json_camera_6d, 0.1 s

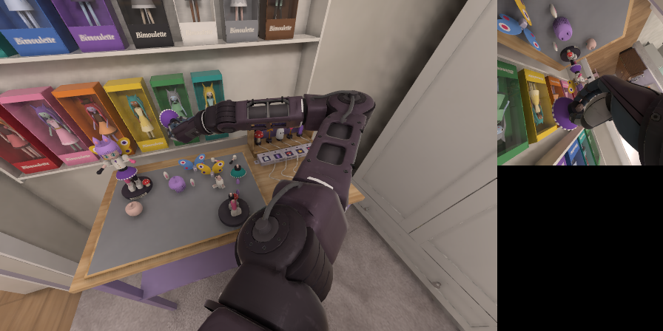R -223 -129 512, -71 -52 47, -56 82 6, 19, tips 12 24 104, 19 56 105, 5 55 104, -9 36 47, -18 35 43. Base. Head -68 43. Camera 1355, -1 -71 -70
{"arm": {"position": [-0.223, -0.129, 0.512], "rotation": [0.423, 0.221, 0.879, -0.562, 0.825, 0.064], "gripper": 0.019, "thumb": [0.012, 0.024, 0.104], "index": [0.019, 0.056, 0.105], "middle": [0.005, 0.055, 0.104], "ring": [-0.009, 0.036, 0.047], "little": [-0.018, 0.035, 0.043]}, "base": [0.000, 0.000, 0.000], "head": [-1.184, 0.756]}

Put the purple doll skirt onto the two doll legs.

{"arm": {"position": [-0.189, -0.110, 0.542], "rotation": [0.543, 0.510, 0.668, -0.623, 0.778, -0.087], "gripper": 0.004, "thumb": [0.013, 0.035, 0.101], "index": [0.019, 0.049, 0.104], "middle": [0.005, 0.049, 0.102], "ring": [-0.009, 0.035, 0.047], "little": [-0.018, 0.035, 0.043]}, "base": [0.000, 0.000, 0.000], "head": [-1.183, 0.756]}
